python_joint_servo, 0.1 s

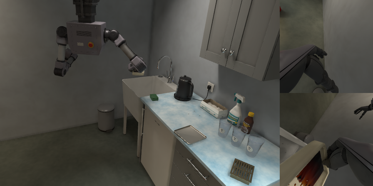R joints -22 45 121 59 -45 -101, 427 -361 169, 76 -15 -63, -3 96 -27, 0, tips 15 42 124, 21 56 126, 5 53 124, -11 49 122, -29 50 109. L joints -16 8 124 -24 -86 152, 386 406 209, 81 10 -57, 47 -70 54, 96, tips 15 12 123, 26 -105 124, 5 -106 125, -16 -106 122, -40 -102 103. Torso joints 684. Base. Camera -1709 -565 914, 90 5 -43, 8 -100 5
right.servo_j([-0.391, 0.789, 2.110, 1.024, -0.779, -1.764])
right.gripper.move(0.000)
right.move_thumb(0.015, 0.042, 0.124)
right.move_index(0.021, 0.056, 0.126)
right.move_middle(0.005, 0.053, 0.124)
right.move_ring(-0.011, 0.049, 0.122)
right.move_little(-0.029, 0.050, 0.109)
left.servo_j([-0.279, 0.136, 2.167, -0.421, -1.498, 2.662])
left.gripper.move(0.096)
left.move_thumb(0.015, 0.012, 0.123)
left.move_index(0.026, -0.105, 0.124)
left.move_middle(0.005, -0.106, 0.125)
left.move_ring(-0.016, -0.106, 0.122)
left.move_little(-0.040, -0.102, 0.103)
torso.move(0.684)
base.move(0.000, 0.000, 0.000)

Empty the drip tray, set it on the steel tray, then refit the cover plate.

right.servo_j([-0.349, 0.975, 1.915, 1.476, -0.744, -2.137])
right.move_thumb(0.019, 0.073, 0.108)
right.move_index(0.019, 0.030, 0.113)
right.move_middle(0.005, 0.045, 0.120)
left.servo_j([-0.278, 0.135, 2.166, -0.423, -1.498, 2.662])
